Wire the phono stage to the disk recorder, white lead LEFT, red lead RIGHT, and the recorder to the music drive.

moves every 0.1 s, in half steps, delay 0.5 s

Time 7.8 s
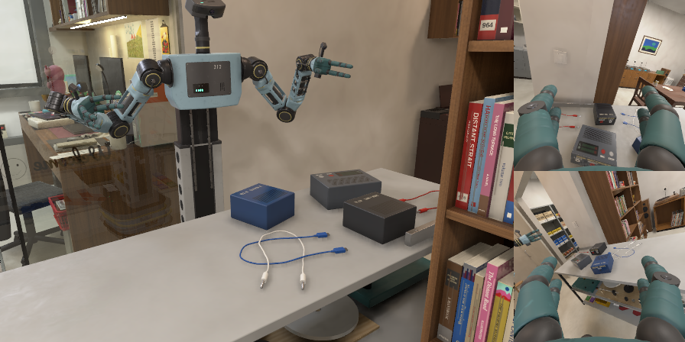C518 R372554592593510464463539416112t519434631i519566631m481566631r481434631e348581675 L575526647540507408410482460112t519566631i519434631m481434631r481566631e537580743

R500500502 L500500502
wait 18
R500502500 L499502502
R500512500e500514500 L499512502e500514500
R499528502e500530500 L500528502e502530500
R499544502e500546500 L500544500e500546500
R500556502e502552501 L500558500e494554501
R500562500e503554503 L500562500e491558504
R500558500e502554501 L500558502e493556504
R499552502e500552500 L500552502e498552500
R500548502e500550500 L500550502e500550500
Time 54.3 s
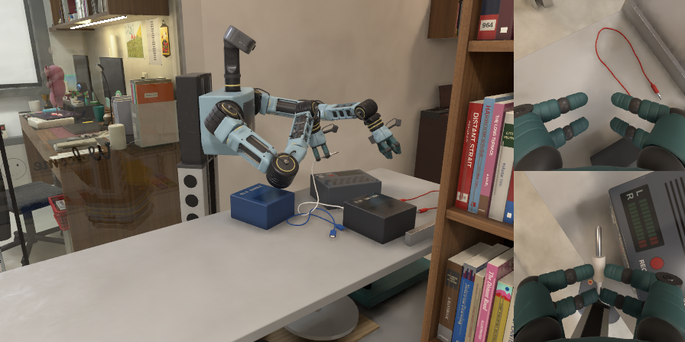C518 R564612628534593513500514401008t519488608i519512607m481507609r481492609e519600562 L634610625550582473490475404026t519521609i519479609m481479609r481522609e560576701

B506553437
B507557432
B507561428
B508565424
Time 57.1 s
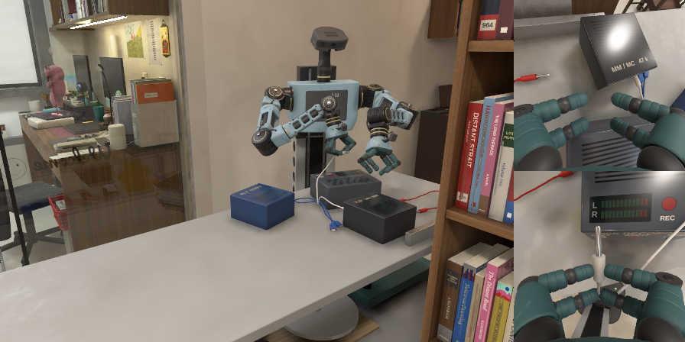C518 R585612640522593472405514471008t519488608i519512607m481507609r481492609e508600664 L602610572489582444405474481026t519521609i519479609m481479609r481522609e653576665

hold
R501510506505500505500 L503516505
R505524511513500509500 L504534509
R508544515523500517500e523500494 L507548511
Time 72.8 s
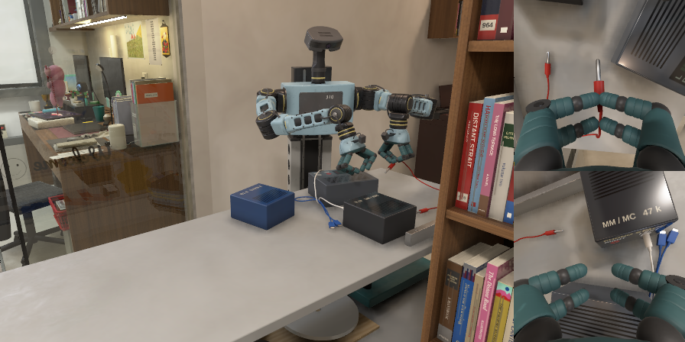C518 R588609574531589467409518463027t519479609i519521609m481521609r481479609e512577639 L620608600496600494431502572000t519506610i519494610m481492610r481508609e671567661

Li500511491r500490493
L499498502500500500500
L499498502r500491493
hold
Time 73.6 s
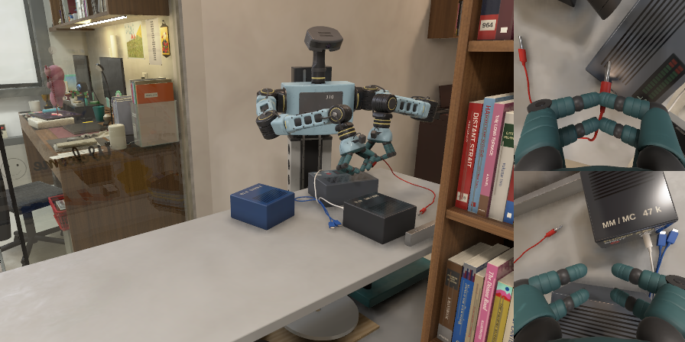C518 R588609574531589467409518463027t519479609i519521609m481521609r481479609e512577639 L610609607492599490418499557000t519505610i519494610m481493609r481506609e671569662

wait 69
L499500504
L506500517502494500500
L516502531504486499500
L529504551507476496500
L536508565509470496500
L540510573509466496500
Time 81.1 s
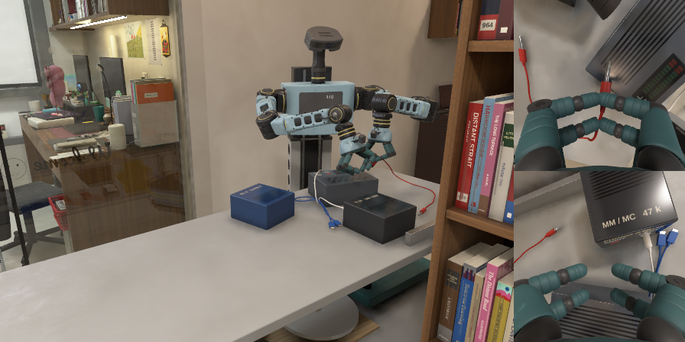C518 R588609574531589467409518463027t519479609i519521609m481521609r481479609e512577639 L610609607492599490418499557000t519505610i519494610m481493609r481506609e671569662

L543510574509464496500
L542514572509464496500
L539520569511466495500
L531534558509472496500
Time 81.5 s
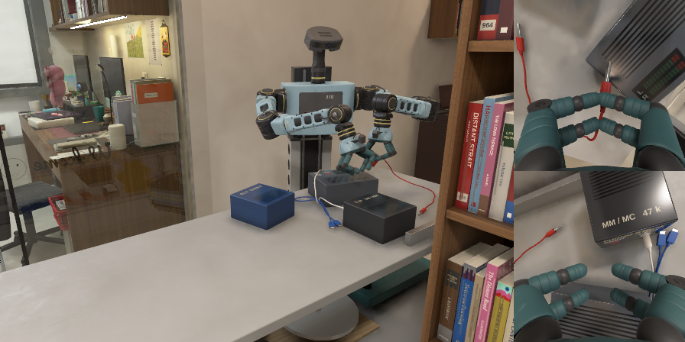C518 R588609574531589467409518463027t519479609i519521609m481521609r481479609e512577639 L613610611494599492414499551000t519505610i519494610m481493609r481506609e674569664

L523548546507478496500
L513560530
L506566515
L501564506
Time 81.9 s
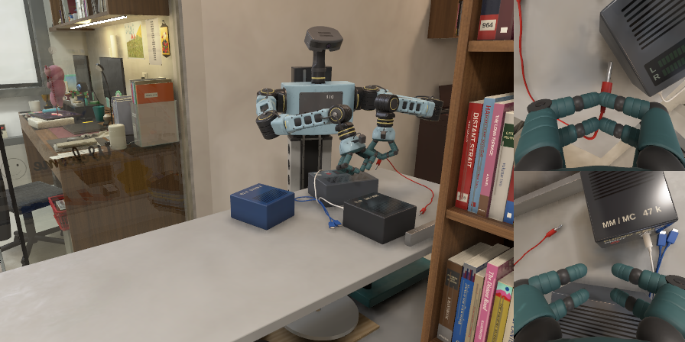C518 R588609574531589467409518463027t519479609i519521609m481521609r481479609e512577639 L621612625498600496404499529000t519505610i519494610m481493609r481506609e683570674

L499560502
L499548502
L499540502
L499534502
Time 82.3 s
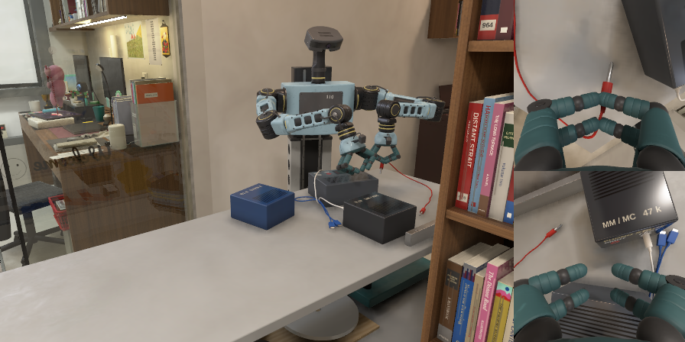C518 R588609574531589467409518463027t519479609i519521609m481521609r481479609e512577639 L625619632500600499402500517000t519505610i519494610m481493609r481506609e686572679

L498530500
L499530502
L499528502
L499518502
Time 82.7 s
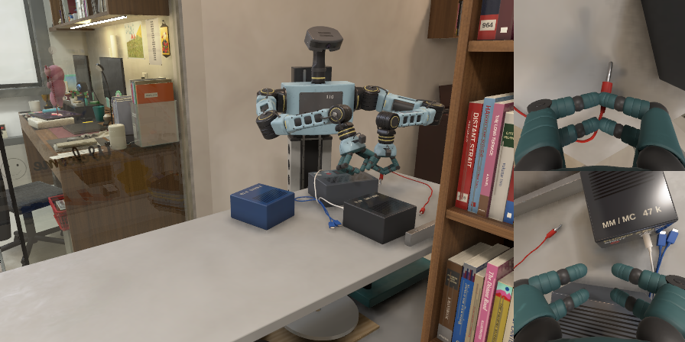C518 R588609574531589467409517463027t519479609i519521609m481521609r481479609e512577639 L625631633500600500401500517000t519505610i519494610m481493609r481506609e686576680

hold
L498502500
hold
hold
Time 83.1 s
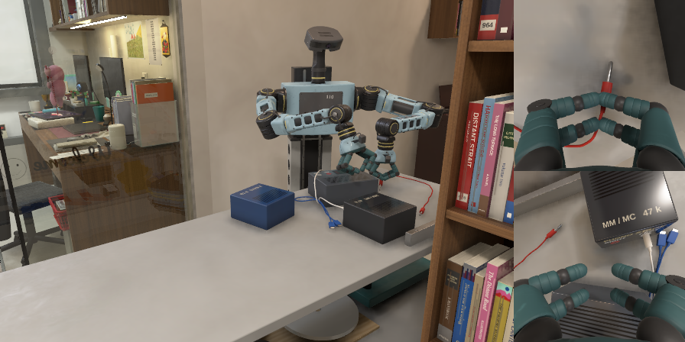C518 R588609574531589467409517463027t519479609i519521609m481521609r481479609e512577639 L626636633500600500401500517000t519505610i519494610m481493609r481506609e686578680

hold
hold
hold
hold
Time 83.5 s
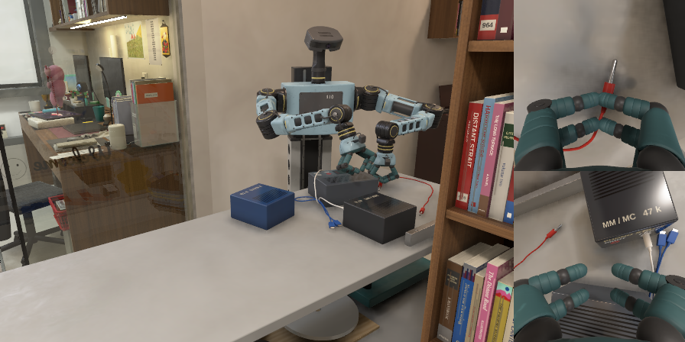C518 R588609574531589467409517463027t519479609i519521609m481521609r481479609e512577639 L626639633500600500401500517000t519504609i519494610m481494609r481506609e686579680

Lt500496496i500507494m500506494r500494495
Lt500506498i500497497m500497497r500504498
Lt500514500i500487499m500488499r500513500
Lt500515500i500485500m500486500r500515500
Lt500511501m500488501r500512501
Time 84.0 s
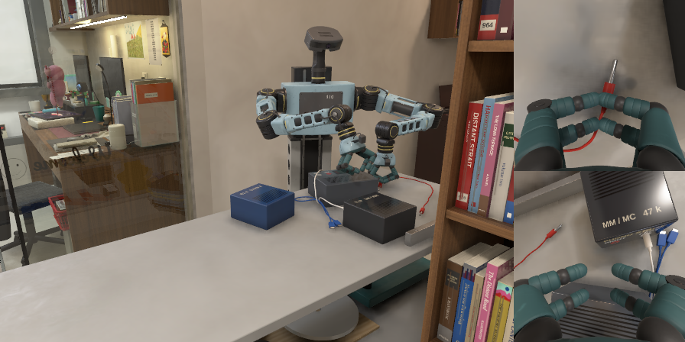C518 R588609574531589467409517463027t519479609i519521609m481521609r481479609e512577639 L625639633500600500401500517000t519504609i519494610m481494609r481506609e686579680

Lr500506501
hold
Lm500499500
hold
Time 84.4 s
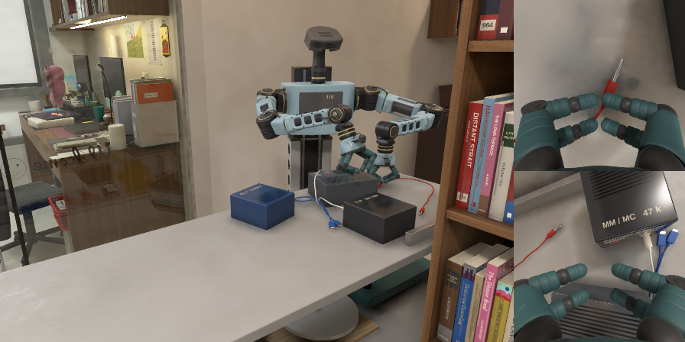C518 R588609574531589467409517463027t519479609i519521609m481521609r481479609e512577639 L625639633500600500402500517015t519516609i519485608m481485608r481515608e686579680

hold
L497498503500508500500
L497498503500516500500
L495500503500528500500
L492500502500536498500
L492500502500540498500
L492500502500540500500
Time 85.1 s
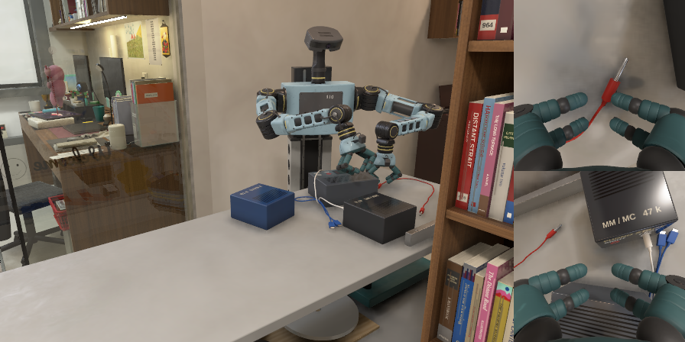C518 R588609574531589467409517463027t519479609i519521609m481521609r481479609e512577639 L625639633500600500402500517026t519521609i519479609m481479609r481521609e686579680

L493506504500534500500
L495512503500524500500
L497522503
L498526500
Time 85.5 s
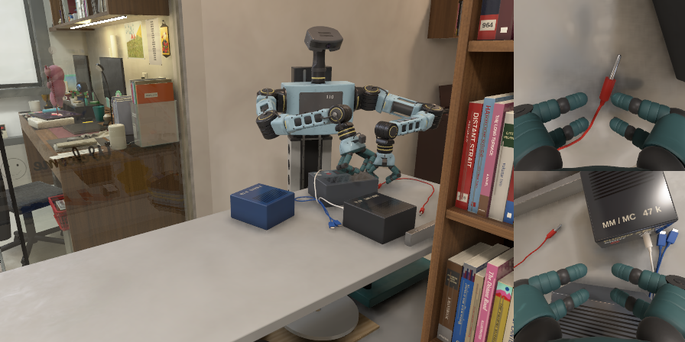C518 R588609574531589467409517463027t519479609i519521609m481521609r481479609e512577639 L625639633500600500405500531026t519521609i519479609m481479609r481521609e685579680

L498520500500502500500
L499510502
hold
hold
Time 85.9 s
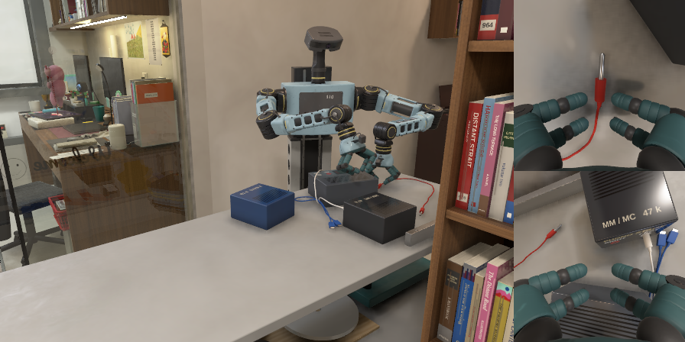C518 R588609574531589467409517463027t519479609i519521609m481521609r481479609e512577639 L624641633500600500414500551026t519521609i519479609m481479609r481521609e685579679

Lt500495500i500505500m500505500r500495500
hold
hold
Lt500496501i500504501m500504501r500495501
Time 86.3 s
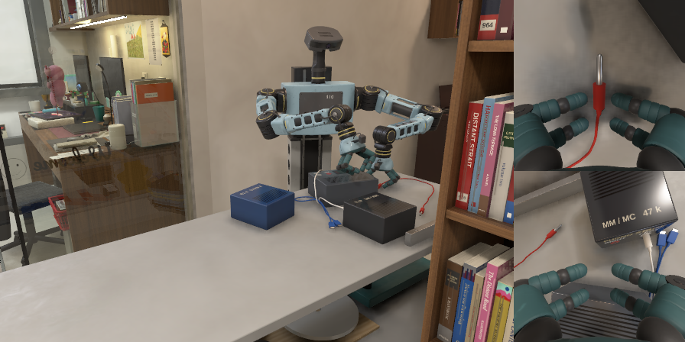C518 R588609574531589467409517463027t519479609i519521609m481521609r481479609e512577639 L624643633500600500415500553026t519521609i519479609m481479609r481521609e684580679

Lt500496501i500504501m500504501r500496501
Lt500496501i500504501m500504501r500496501
Lt500497500m500505500r500495500
Lt500501500i500499500m500505500r500495500
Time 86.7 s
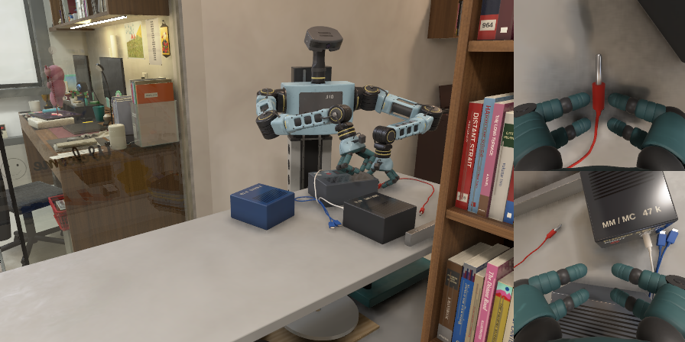C518 R588609574531589467409518463027t519479609i519521609m481521609r481479609e512577639 L624644633500600500415500553017t519516608i519483608m481483608r481517609e684580679

Lm500505500r500495500
Li500499500m500505500r500495500
Lm500505500r500495500
Lm500505500r500495500
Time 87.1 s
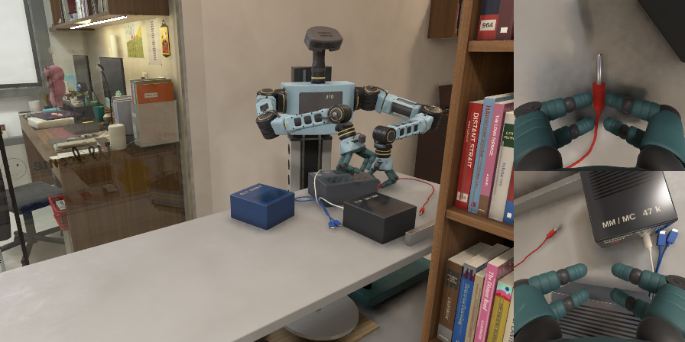C518 R588609574531589467409518463027t519479609i519521609m481521609r481479609e512577639 L624643633500600500415500553011t519513609i519486609m481487609r481513609e684580679

Lm500501500r500495500
Lt500497498i500504498m500504497r500496497
Lt500495497i500508495m500507494r500493494
Lt500493496i500510494m500511492r500491492
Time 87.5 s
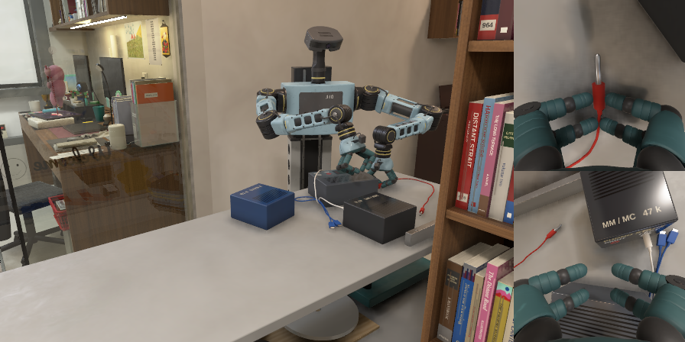C518 R588609574531589467409518463027t519479609i519521609m481521609r481479609e512577639 L624643633500600500415500553012t519514609i519485609m481491609r481508609e684580679

L499494502i500509494
L499476502
L499452502r500491493
R499498504 L499428502
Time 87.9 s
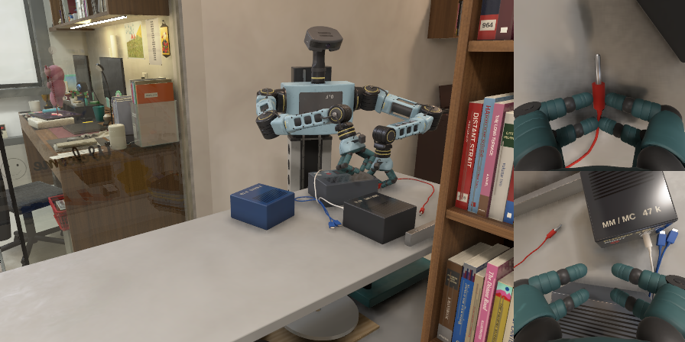C518 R588609574531589467409518463027t519479609i519521609m481521609r481479609e512577639 L624644633500600500415500553010t519512608i519487608m481492609r481506609e684580679

L498408500e504464493
L498396500e504458491
L496388501500498500500
R499498504500498500500 L490386502500496500500
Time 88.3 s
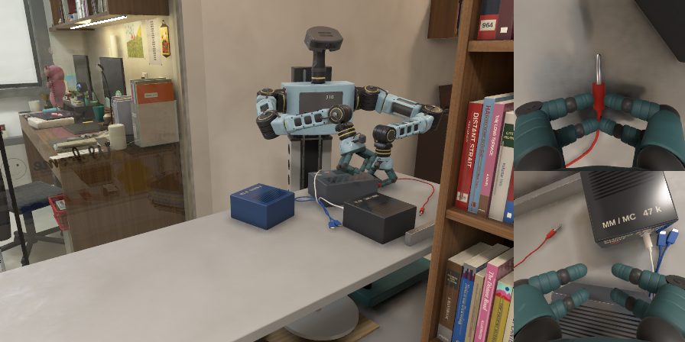C518 R588609574531589467409517463027t519479609i519521609m481521609r481479609e512577639 L624640633500600500415500553008t519512608i519487608m481493609r481506609e685579679

L472398505497488503500
L447426509493478506500
L423458513490468511500
R499500504 L413484513491462513500
